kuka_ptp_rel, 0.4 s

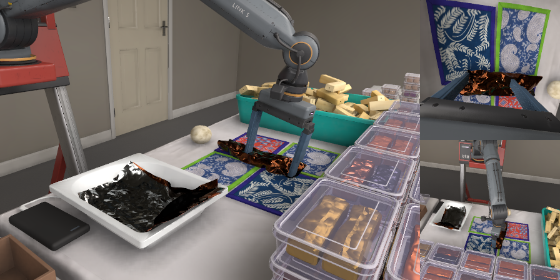R joints -19 62 59 5 68 115, 739 252 29, -17 2 -99, -98 14 17, 121. Torso joints 591. Camera 1018 -476 352, -50 79 -34, 84 55 4

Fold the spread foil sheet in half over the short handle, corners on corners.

PTP_REL {A1 0.02, A2 -0.28, A3 0.17, A4 0.00, A5 0.10, A6 -0.01}
